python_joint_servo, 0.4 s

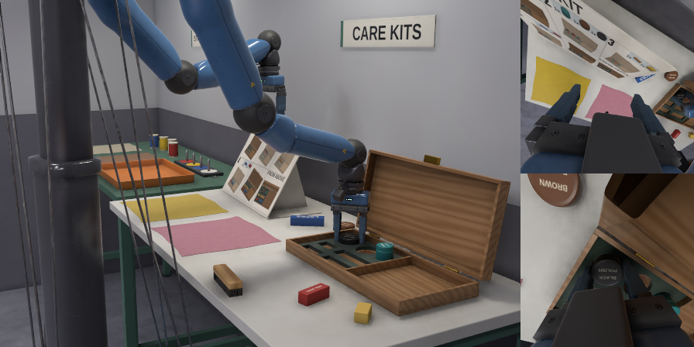R joints 9 19 55 0 -74 -39, 522 -286 31, 0 0 -100, 50 -86 0, 55. L joints -8 36 78 0 -114 8, 623 138 312, 0 0 -100, 0 -100 0, 94. Torso joints 845. Base. Camera -696 -1292 525, 65 73 -20, 74 -67 0
right.servo_j([0.158, 0.329, 0.962, -0.002, -1.290, -0.686])
right.gripper.move(0.055)
left.servo_j([-0.143, 0.632, 1.364, 0.000, -1.996, 0.143])
left.gripper.move(0.094)
torso.move(0.845)
base.move(0.000, 0.000, 0.000)

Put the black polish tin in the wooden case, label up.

right.servo_j([0.158, 0.330, 0.959, -0.002, -1.288, -0.686])
right.gripper.move(0.062)
